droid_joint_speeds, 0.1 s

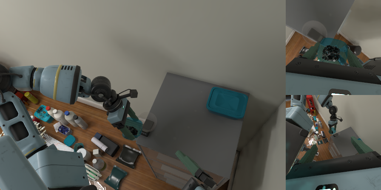R joints 125 -4 -28 88 -82 103 -20, 357 84 1349, -9 74 -67, 87 38 31, 110. L joints 50 124 -37 133 -41 44 -20, 333 368 994, 22 -47 -86, -41 -84 35, 85. Torso joints 407. Camera 362 20 1767, 6 52 -85, 92 -36 -15

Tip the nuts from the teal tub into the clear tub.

[0.00, 0.00, 0.00, 0.00, 0.00, 0.00, 0.00, 0.00, -0.06, -0.05, -0.23, 0.05, -0.13, -0.22, -0.10, 0.26, 0.000]
